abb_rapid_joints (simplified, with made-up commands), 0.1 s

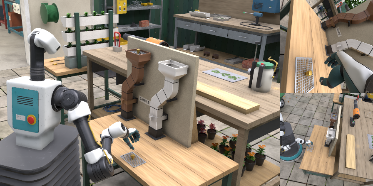R joints -20 32 129 -4 -53 9, 391 -359 103, 25 -39 -89, 96 23 16, 46, tips 15 16 124, 21 77 126, 4 77 125, -13 78 121, -28 80 109. Torso joints 226. Base. Camera -1127 -867 1059, 89 28 -37, 31 -95 2
MoveAbsJ [-20.4,32.2,129.4,-4.5,-52.7,9.0], v10, fine, tool0;
g_MoveTo 46.0;
Set_thumb [14.7,16.3,124.4];
Set_index [20.8,77.5,125.7];
Set_middle [3.8,77.0,125.2];
Set_ring [-12.6,77.9,121.4];
Set_little [-27.7,79.8,109.0];
Set_torso [226.3];
Set_base [0.0,0.0,0.0];

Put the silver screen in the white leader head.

MoveAbsJ [-23.1,37.3,127.4,2.0,-47.4,9.2], v300, fine, tool0;
g_MoveTo 46.2;
Set_thumb [14.8,15.9,124.4];
Set_ring [-12.5,77.4,121.4];
Set_little [-27.6,80.0,109.0];
Set_base [-0.1,-0.1,0.0];
